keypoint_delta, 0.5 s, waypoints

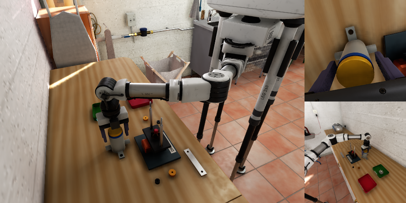R -160 561 528, 0 100 0, 92 0 39, 78. Base. Camera 1561, -1 60 80, 100 2 0

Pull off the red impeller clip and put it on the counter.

R501457500500500500501500498 B500500500
